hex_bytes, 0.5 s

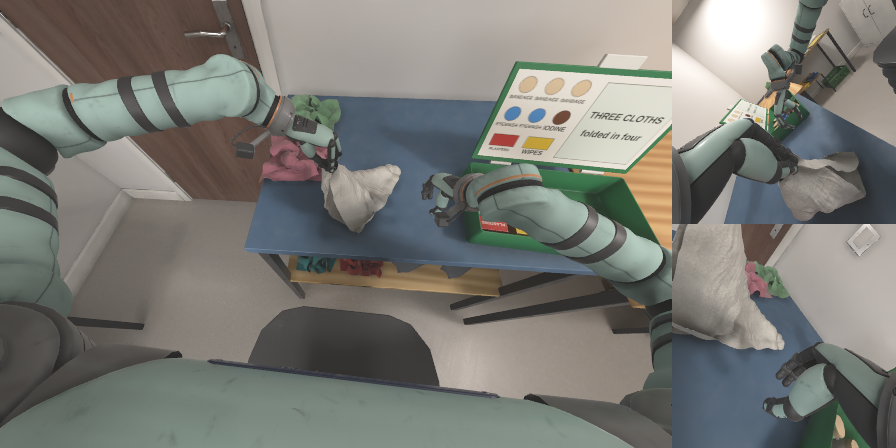R 211 437 283, 0 100 3, -17 -3 99, 26, tips 13 20 105, 18 59 105, 4 58 105. L -19 351 318, 24 97 -2, -97 24 6, 0, tips 13 -35 104, 18 -42 105, 3 -39 105. Base. Head 6 54. Camera 1341, -1 88 47, 100 1 0

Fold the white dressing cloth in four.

7927CB761727823703AB880080080080080080080080080071B5C54ED6517F079EFFF800800800800800800800800800800800800800800
